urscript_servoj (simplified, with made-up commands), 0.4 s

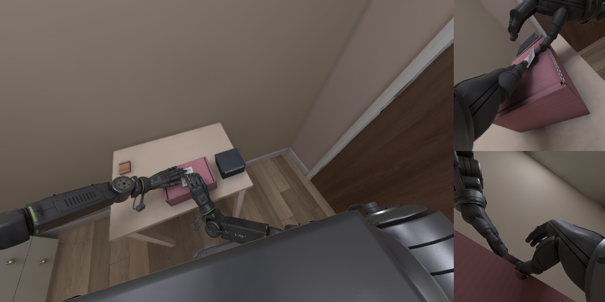R joints 4 9 -62 77 -127 -60 137, 419 64 894, 92 33 -22, 22 3 97, 41, tips 13 12 105, 18 66 106, 3 66 106, -11 65 102, -24 67 92. L joints 62 53 -108 95 138 -10 -81, 449 151 829, 10 -21 -97, -39 89 -23, 25, tips 46 -87 62, 25 -120 82, 7 -129 85, -13 -121 83, -34 -105 70. Torso joints 811. Base. Head -15 54. Camera 123 -17 1472, 57 -15 -81, -26 -97 0
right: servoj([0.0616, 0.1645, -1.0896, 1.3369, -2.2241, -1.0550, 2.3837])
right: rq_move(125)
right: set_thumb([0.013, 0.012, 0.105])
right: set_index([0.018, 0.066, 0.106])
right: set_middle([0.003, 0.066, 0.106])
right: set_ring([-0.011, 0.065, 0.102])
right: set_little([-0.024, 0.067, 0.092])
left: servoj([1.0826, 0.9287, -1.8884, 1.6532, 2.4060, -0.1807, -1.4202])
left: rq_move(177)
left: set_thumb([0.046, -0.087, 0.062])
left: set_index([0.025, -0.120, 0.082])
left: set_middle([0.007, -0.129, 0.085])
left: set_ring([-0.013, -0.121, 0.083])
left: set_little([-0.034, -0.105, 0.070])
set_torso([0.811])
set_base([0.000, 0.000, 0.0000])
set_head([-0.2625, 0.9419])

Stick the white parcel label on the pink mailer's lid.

right: servoj([-0.0874, 0.3439, -1.0691, 1.6314, -2.2248, -1.0262, 2.3058])
right: rq_move(0)
right: set_thumb([0.012, -0.020, 0.099])
right: set_index([0.018, 0.080, 0.105])
right: set_middle([0.003, 0.080, 0.105])
right: set_ring([-0.011, 0.081, 0.102])
right: set_little([-0.024, 0.080, 0.090])
left: servoj([1.2542, 0.9116, -2.0652, 1.6990, 2.3839, -0.1398, -1.2907])
left: rq_move(190)
left: set_thumb([0.046, -0.087, 0.063])
left: set_index([0.022, -0.118, 0.084])
left: set_middle([0.001, -0.123, 0.092])
left: set_ring([-0.015, -0.121, 0.080])
set_base([0.000, 0.000, -0.0002])
